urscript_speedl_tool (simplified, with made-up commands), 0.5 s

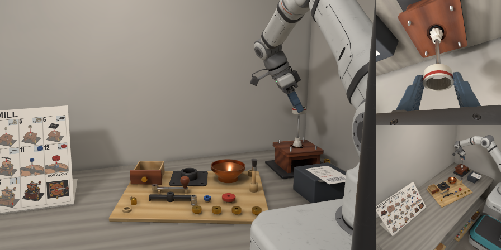R 357 265 1192, 46 89 -3, 6 0 100, 44. Base. Camera 488, -1 26 97, 100 3 0

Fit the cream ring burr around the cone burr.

speedl(in_tool([0.078, 0.001, 0.151, 0.00, 0.00, 0.00]), a=5)
rq_move(167)
set_base([0.000, 0.000, 0.000])
